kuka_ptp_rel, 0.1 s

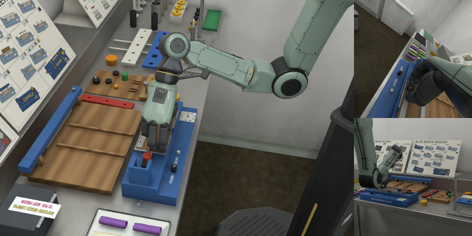R joints -53 5 108 34 -96 -61, 240 415 99, 1 1 -100, -54 84 0, 33, tips 20 30 149, 31 82 150, 8 82 150, -13 48 79. Torso joints 798. Base. Camera -379 912 855, 57 -50 -65, -63 -77 4

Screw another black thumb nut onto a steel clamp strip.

PTP_REL {A1 0.01, A2 -0.15, A3 -0.02, A4 0.14, A5 0.01, A6 -0.48}
